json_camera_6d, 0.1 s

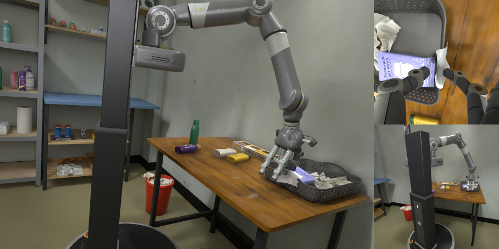R 415 177 1026, 7 95 32, -85 23 -48, 27, tips 0 -26 176, 30 124 157, 0 24 178, -30 124 157. Base. Camera 1162, 13 -97 -19
{"arm": {"position": [0.415, 0.177, 1.026], "rotation": [0.527, 0.235, -0.817, -0.847, 0.226, -0.481], "gripper": 0.027, "thumb": [0.000, -0.026, 0.176], "index": [0.030, 0.124, 0.157], "middle": [0.000, 0.024, 0.178], "ring": [-0.030, 0.124, 0.157]}, "base": [0.000, 0.000, 0.000]}

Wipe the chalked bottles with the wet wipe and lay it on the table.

{"arm": {"position": [0.415, 0.181, 1.028], "rotation": [0.528, 0.231, -0.817, -0.846, 0.228, -0.482], "gripper": 0.026, "thumb": [0.000, -0.026, 0.176], "index": [0.030, 0.124, 0.157], "middle": [0.000, 0.024, 0.178], "ring": [-0.030, 0.124, 0.157]}, "base": [0.000, 0.000, 0.000]}
